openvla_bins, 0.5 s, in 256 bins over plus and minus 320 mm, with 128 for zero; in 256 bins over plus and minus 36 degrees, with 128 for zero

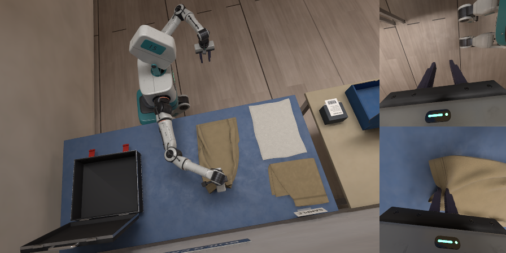R 192 343 1473, 18 30 94, -17 -93 33, 11. L 114 -481 1734, 12 36 93, -98 19 5, 44. Base. Camera 1556, -12 -36 -92

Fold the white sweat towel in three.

124 111 111 107 132 129 12 128 128 128 128 128 128 87 128 128 128
